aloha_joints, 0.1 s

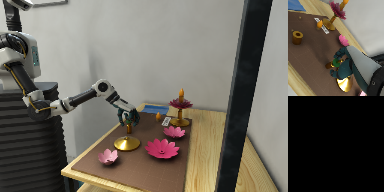R joints 21 16 94 3 -75 14, 553 -362 64, 6 -7 -100, 96 -26 7, 44, tips 15 17 124, 23 76 125, 6 76 125, -10 41 62, -22 40 56. Torso joints 387. Base. Camera 414 -1097 407, 27 93 -26, 96 -28 1
[0.371, 0.275, 1.644, 0.048, -1.311, 0.246, 0.46, 0.015, 0.017, 0.124, 0.023, 0.076, 0.125, 0.006, 0.076, 0.125, -0.010, 0.041, 0.062, -0.022, 0.040, 0.056, 0.387, 0.000, 0.000, 0.000]

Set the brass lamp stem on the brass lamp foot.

[0.371, 0.275, 1.643, 0.047, -1.312, 0.245, 0.46, 0.015, 0.017, 0.124, 0.023, 0.077, 0.125, 0.007, 0.076, 0.125, -0.010, 0.041, 0.064, -0.022, 0.040, 0.058, 0.387, 0.000, 0.000, 0.000]
